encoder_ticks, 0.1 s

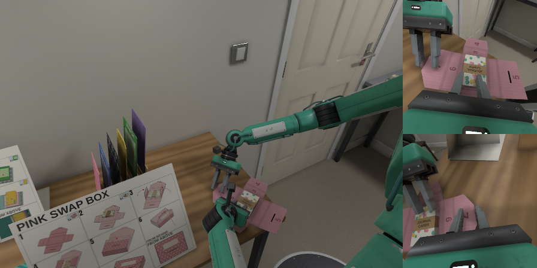R joints 44 7 -68 61 -93 57 -63, 563 127 20, -17 69 -71, 99 13 -11, 30. L joints 13 47 -48 101 -89 43 -69, 447 145 32, 11 -79 -61, -99 -13 0, 30. Torso joints 780. Base. Camera 203 619 781, 52 -58 -62, -75 -67 -1
2545,2128,1273,2738,988,2698,1333,30,2193,2581,1502,3197,1035,2537,1264,30,780,0,0,2048

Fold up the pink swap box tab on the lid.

2527,2154,1259,2796,933,2629,1323,30,2195,2578,1496,3191,1022,2538,1270,30,779,0,0,2048
